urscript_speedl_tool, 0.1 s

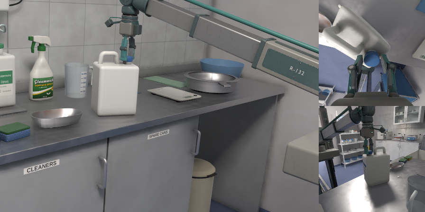R -101 269 1672, 1 100 0, 41 0 91, 49. Camera 498, 2 26 96, 100 -9 0

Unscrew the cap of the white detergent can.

speedl(in_tool([0.000, 0.000, 0.000, 0.00, 0.00, 0.03]), a=5)
rq_move(167)
